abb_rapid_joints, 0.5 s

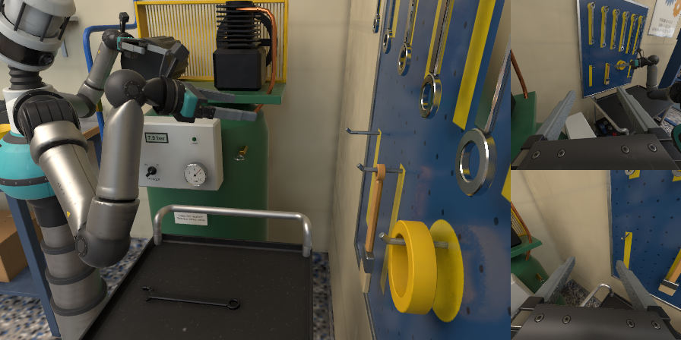R joints 0 51 65 136 -108 88 24, 339 -412 1266, 97 -4 -26, -10 -97 -22, 80. L joints 54 49 -5 112 -60 72 -11, 372 105 1341, 24 -96 -12, -96 -25 12, 80. Torso joints 290. Camera -61 -1003 1434, 55 73 -40, 80 -60 -1
T_ROB_R: MoveAbsJ [0.0,51.3,65.0,136.2,-108.1,88.1,24.0], vmax, fine, tool0;
T_ROB_R: g_MoveTo 80.0;
T_ROB_L: MoveAbsJ [54.1,49.2,-5.2,112.4,-60.3,71.5,-11.3], vmax, fine, tool0;
T_ROB_L: g_MoveTo 80.0;
Set_torso [289.6];

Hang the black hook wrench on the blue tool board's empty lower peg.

T_ROB_R: MoveAbsJ [-0.4,51.4,60.3,134.7,-110.2,86.3,26.6], vmax, fine, tool0;
T_ROB_L: MoveAbsJ [54.2,49.1,-5.2,112.4,-60.3,71.5,-11.3], vmax, fine, tool0;
